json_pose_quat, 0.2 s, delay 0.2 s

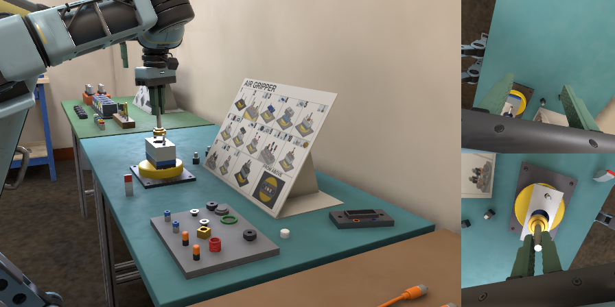R 430 95 189, 0 0 -100, -87 -49 0, 11. L 442 362 304, 0 0 -100, 99 17 0, 68. Base. Camera 135 -989 381, 42 87 -28, 90 -43 -1
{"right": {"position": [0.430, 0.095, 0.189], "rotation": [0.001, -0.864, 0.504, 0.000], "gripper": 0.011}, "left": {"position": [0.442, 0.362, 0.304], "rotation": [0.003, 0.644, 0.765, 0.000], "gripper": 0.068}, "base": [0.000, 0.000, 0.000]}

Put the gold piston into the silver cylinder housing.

{"right": {"position": [0.430, 0.095, 0.180], "rotation": [0.002, -0.864, 0.504, 0.001], "gripper": 0.000}, "left": {"position": [0.441, 0.362, 0.305], "rotation": [0.003, 0.644, 0.765, -0.001]}}
